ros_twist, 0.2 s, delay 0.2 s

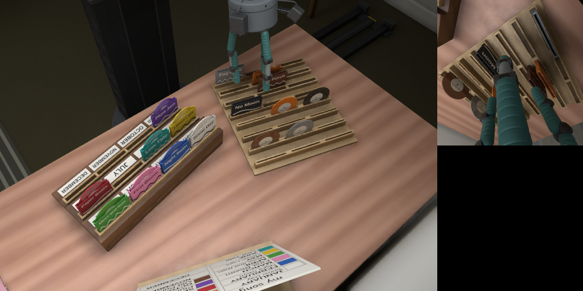R 484 36 99, 24 -5 -97, -96 15 -25, 74. Base. Camera 922 -416 764, -43 33 -84, 61 79 0

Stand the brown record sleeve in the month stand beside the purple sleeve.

twist: {linear: {x: 0.026, y: 0.075, z: -0.009}, angular: {x: -0.01, y: -0.12, z: -0.19}}
gripper: {position: 0.101}
cmd_vel: {linear: {x: 0.000, y: 0.000}, angular: {z: 0.00}}
